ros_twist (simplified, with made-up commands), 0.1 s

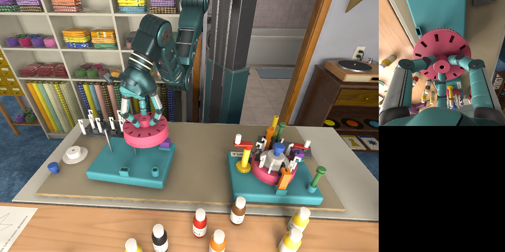R 443 332 215, -1 1 -100, -97 -22 1, 29, tips 0 -23 152, 20 12 152, -20 12 152. Base. Camera 570 830 559, -39 -70 -59, -87 49 0

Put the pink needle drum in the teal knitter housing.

twist: {linear: {x: 0.095, y: -0.123, z: -0.022}, angular: {x: 0.01, y: -0.05, z: -0.06}}
gripper: {position: 0.014}
thumb: {thumb_x: 0.000, thumb_y: 0.000, thumb_z: 0.000}
index: {index_x: 0.000, index_y: 0.010, index_z: 0.000}
middle: {middle_x: 0.000, middle_y: 0.000, middle_z: 0.000}
cmd_vel: {linear: {x: 0.000, y: 0.000}, angular: {z: 0.00}}
